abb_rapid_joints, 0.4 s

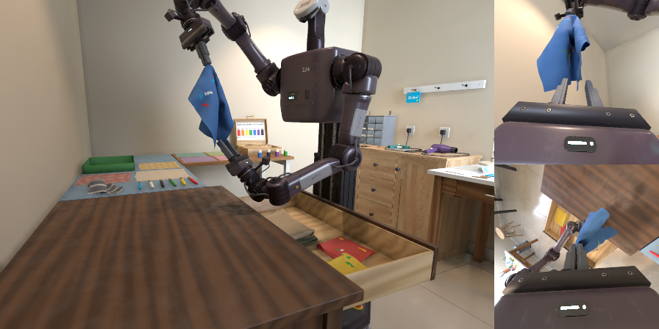R joints 143 14 -130 71 -64 77 -48, 519 -49 628, -16 39 -91, 35 -84 -42, 2. L joints 3 -3 -12 70 -62 57 -24, 464 -40 358, 37 -54 75, -82 -57 0, 33. Torso joints 746. Base. Camera 954 801 451, -57 -81 -17, -82 58 0
T_ROB_R: MoveAbsJ [142.8,13.5,-129.6,71.1,-63.6,76.6,-48.4], vmax, fine, tool0;
T_ROB_R: g_MoveTo 1.7;
T_ROB_L: MoveAbsJ [2.7,-2.9,-12.1,70.3,-62.4,57.2,-24.3], vmax, fine, tool0;
T_ROB_L: g_MoveTo 33.2;
Set_torso [745.6];
Set_base [0.0,0.0,0.0];

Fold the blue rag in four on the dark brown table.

T_ROB_R: g_MoveTo 0.0;
T_ROB_L: MoveAbsJ [2.4,-3.3,-11.7,71.1,-62.3,56.5,-23.9], vmax, fine, tool0;
Set_base [-0.1,0.2,0.0];
